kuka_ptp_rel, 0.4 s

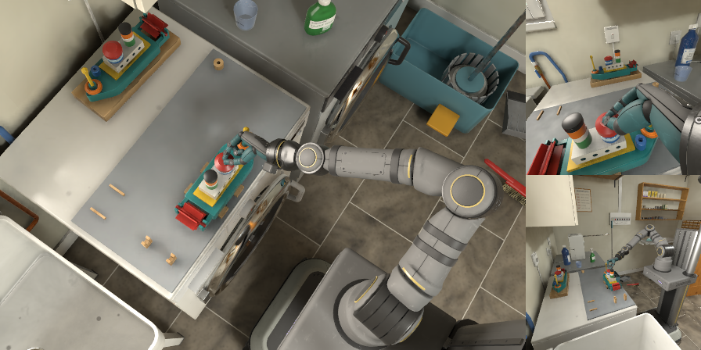R joints 98 56 73 126 0 -3 -1, 501 -102 126, 42 67 -62, 84 -55 -2, 0, tips 15 33 103, 14 42 103, 5 36 60. Torso joints 579. Base. Camera 244 220 1264, 14 -28 -95, -82 -57 5

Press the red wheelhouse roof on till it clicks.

PTP_REL {A1 0.36, A2 -0.73, A3 0.73, A4 -0.13, A5 0.42, A6 0.53, A7 0.41}
GRIP(8.2)
SET_thumb({thumb_x -2.4, thumb_y -3.6, thumb_z 0.6})
SET_index({index_x -0.3, index_y 5.1, index_z 0.7})
SET_middle({middle_x 0.0, middle_y -0.2, middle_z 1.2})
